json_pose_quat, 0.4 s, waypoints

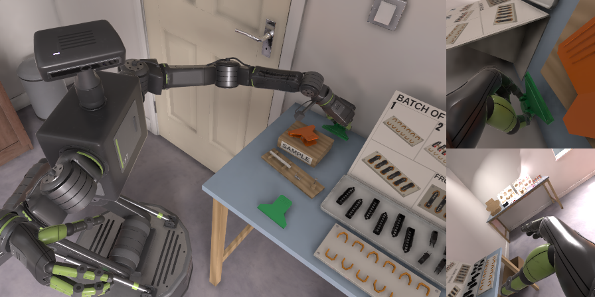R 224 -405 336, 85 46 -27, 49 -87 6, 96, tips 15 -12 123, 21 106 124, 4 106 125, -13 107 122, -28 104 102. L 738 320 58, 31 48 -82, -84 55 0, 16, tips 15 -26 124, 15 -68 125, 6 -45 63, -10 -43 56, -22 -42 51. Base. Camera 447 -649 892, -8 68 -73, 98 17 5
{"right": {"position": [0.224, -0.405, 0.336], "rotation": [0.128, -0.767, -0.220, -0.589], "gripper": 0.096, "thumb": [0.015, -0.012, 0.123], "index": [0.021, 0.106, 0.124], "middle": [0.004, 0.106, 0.125], "ring": [-0.013, 0.107, 0.122], "little": [-0.028, 0.104, 0.102]}, "left": {"position": [0.738, 0.320, 0.058], "rotation": [0.262, -0.455, 0.839, 0.143], "gripper": 0.016, "thumb": [0.015, -0.026, 0.124], "index": [0.015, -0.068, 0.125], "middle": [0.006, -0.045, 0.063], "ring": [-0.010, -0.043, 0.056], "little": [-0.022, -0.042, 0.051]}, "base": [0.000, 0.000, 0.000]}

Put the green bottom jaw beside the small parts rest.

{"left": {"position": [0.641, 0.228, 0.131], "rotation": [0.276, -0.370, 0.879, 0.117], "gripper": 0.001, "thumb": [0.016, -0.040, 0.120], "index": [0.017, -0.052, 0.121], "little": [-0.021, -0.041, 0.051]}}
